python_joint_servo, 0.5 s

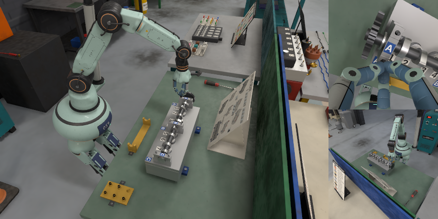R joints -21 21 95 -4 56 118, 465 173 205, 0 -1 -100, -9 -100 1, 0, tips 0 -4 146, 5 4 147, -5 4 147. Torso joints 266. Base. Camera 714 -770 945, -26 70 -66, 94 33 -2
arm.servo_j([-0.359, 0.370, 1.659, -0.072, 0.976, 2.061])
arm.gripper.move(0.000)
arm.move_thumb(0.000, -0.004, 0.146)
arm.move_index(0.005, 0.004, 0.147)
arm.move_middle(-0.005, 0.004, 0.147)
torso.move(0.266)
base.move(0.000, 0.000, 0.000)

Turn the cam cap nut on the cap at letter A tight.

arm.servo_j([-0.357, 0.369, 1.660, -0.068, 0.972, 0.889])
arm.gripper.move(0.030)
arm.move_thumb(0.000, 0.014, 0.133)
arm.move_index(-0.020, -0.011, 0.126)
arm.move_middle(0.020, -0.010, 0.127)
